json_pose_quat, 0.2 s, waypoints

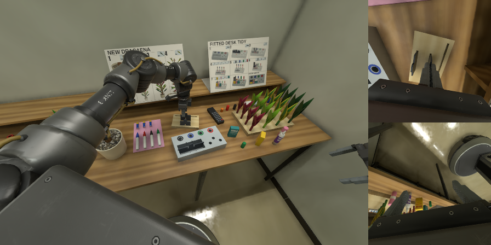R 560 -452 132, 0 42 -91, -100 0 0, 110. L 668 252 71, 0 0 -100, 95 30 0, 3. Base. Head 22 47. Camera 125 30 628, 63 25 -73, 37 -93 0
{"right": {"position": [0.560, -0.452, 0.132], "rotation": [0.153, -0.689, 0.691, 0.154], "gripper": 0.110}, "left": {"position": [0.668, 0.252, 0.071], "rotation": [0.001, 0.590, 0.808, -0.002], "gripper": 0.003}, "base": [0.000, 0.000, 0.000], "head": [0.382, 0.821]}

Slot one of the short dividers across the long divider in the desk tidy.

{"right": {"position": [0.559, -0.452, 0.133]}, "left": {"position": [0.661, 0.248, 0.112], "rotation": [0.007, 0.611, 0.792, 0.000], "gripper": 0.000}, "head": [0.381, 0.820]}
